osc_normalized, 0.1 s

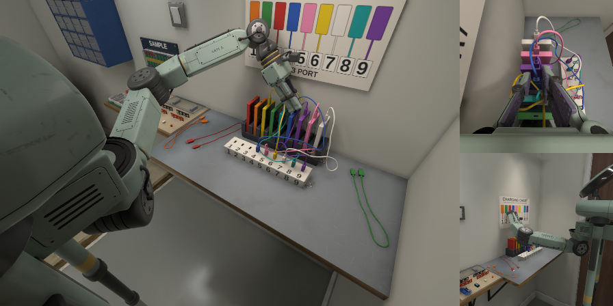R 791 -113 186, 1 -64 -77, -100 -1 0, 21. Base. Camera 168 -330 534, 58 47 -66, 60 -80 -4

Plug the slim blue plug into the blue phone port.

[0.002, 0.046, 0.040, 0.000, 0.000, 0.000, 0.66, 0.000, 0.000, 0.000]
